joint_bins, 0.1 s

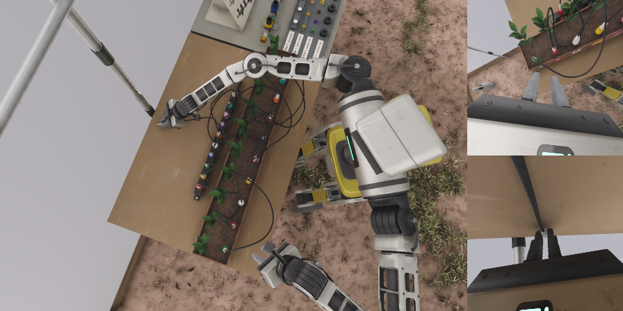R joints 80 26 -120 42 -92 19 -149, 711 -301 24, 68 1 -73, -1 100 0, 11. L joints 116 74 -95 123 -84 77 -16, 422 254 301, 41 -21 -89, -86 -42 -30, 24. Torso joints 470. Base. Camera 478 117 1135, -3 -20 -98, -99 17 0

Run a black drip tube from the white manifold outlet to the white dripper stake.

137 133 130 138 132 140 129 0 128 128 128 128 128 128 128 55 128 128 128 128
